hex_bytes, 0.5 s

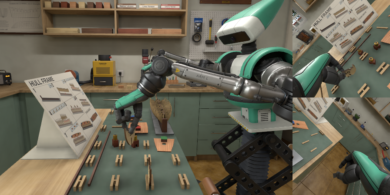R 6 161 1413, 0 100 0, -98 0 -21, 4, tips 15 33 124, 16 61 125, 6 44 74, -10 40 66, -21 39 60. L -54 216 586, -2 100 0, 97 2 -23, 0, tips 15 -38 124, 16 -53 125, 7 -44 65, -10 -40 58, -22 -41 53. Base. Camera 335, 0 19 98, 100 -1 0

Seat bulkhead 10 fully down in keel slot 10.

800800800800800800F55800800800800800800800800800800800800800800800DB479071D81B819AF4FFF8008008008008008008017F27F97F37F77F77FC7F47F7800800800
